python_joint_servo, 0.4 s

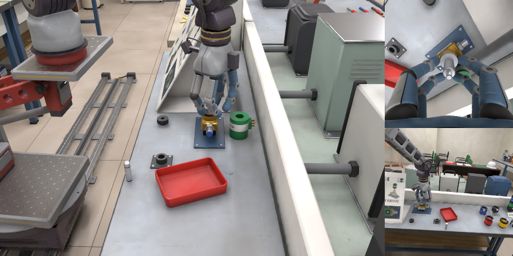R joints 33 41 90 0 49 -91, 820 -338 76, 1 -1 -100, 53 85 0, 33, tips 18 -24 147, 18 25 147, -18 14 144, -18 -15 144. Torso joints 370. Base. Camera 866 -1019 463, -12 83 -54, 99 13 -2
arm.servo_j([0.573, 0.719, 1.562, -0.002, 0.849, -1.586])
arm.gripper.move(0.033)
arm.move_thumb(0.018, -0.024, 0.147)
arm.move_index(0.018, 0.025, 0.147)
arm.move_middle(-0.018, 0.014, 0.144)
arm.move_ring(-0.018, -0.015, 0.144)
torso.move(0.370)
base.move(0.000, 0.000, 0.000)

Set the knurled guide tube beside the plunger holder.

arm.servo_j([0.595, 0.711, 1.582, -0.003, 0.845, -0.713])
arm.gripper.move(0.043)
arm.move_thumb(0.018, -0.029, 0.147)
arm.move_index(0.018, 0.029, 0.147)
arm.move_middle(-0.018, 0.027, 0.146)
arm.move_ring(-0.018, -0.027, 0.146)
